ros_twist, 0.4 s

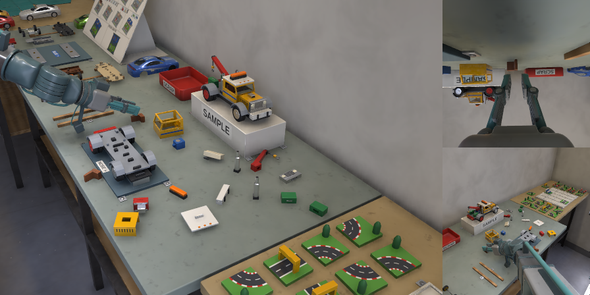R 678 -306 44, 86 8 -50, -10 100 0, 20. Base. Camera 386 -1425 620, 39 76 -53, 89 -45 1

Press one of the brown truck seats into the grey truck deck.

twist: {linear: {x: 0.000, y: 0.000, z: -0.022}, angular: {x: 0.01, y: 0.00, z: 0.00}}
gripper: {position: 0.020}
cmd_vel: {linear: {x: 0.000, y: 0.000}, angular: {z: 0.000}}
